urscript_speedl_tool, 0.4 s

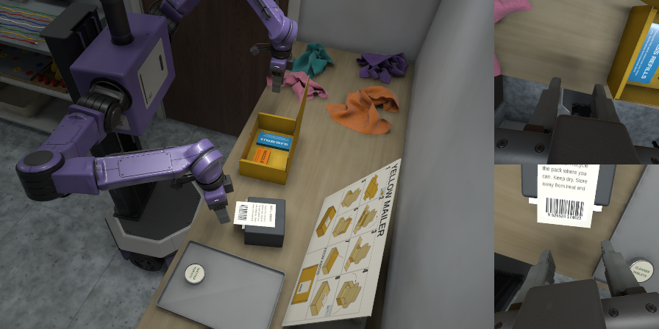R -57 843 555, 18 98 0, 20 -3 -98, 60. L 118 819 1062, 0 100 0, -28 0 -96, 40. Base. Camera 1766, 1 76 64, 100 -1 0

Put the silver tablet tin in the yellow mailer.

speedl(in_tool([-0.086, 0.110, 0.003, -0.08, 0.09, 0.59]), a=5) # right
rq_move(93) # right
speedl(in_tool([0.000, 0.000, 0.000, 0.00, 0.00, 0.00]), a=5) # left
rq_move(147) # left
set_base([0.000, 0.000, 0.000])
